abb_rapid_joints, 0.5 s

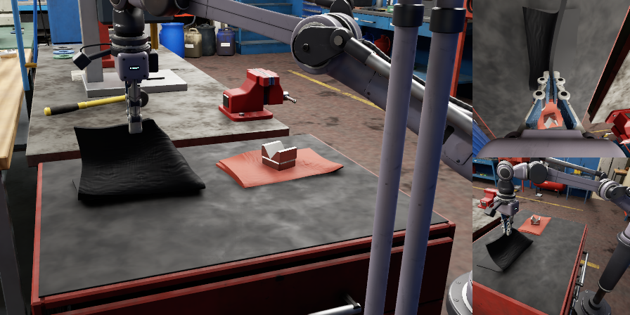R joints -33 64 80 -4 84 -57, 590 355 141, 13 -1 -99, 99 0 13, 3. Camera -351 478 411, 89 -31 -34, -33 -94 0
MoveAbsJ [-32.6,63.7,79.9,-4.4,84.0,-57.2], vmax, fine, tool0;
g_MoveTo 2.8;

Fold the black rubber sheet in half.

MoveAbsJ [-32.1,63.5,82.9,-9.3,76.6,-58.0], vmax, fine, tool0;
g_MoveTo 0.0;
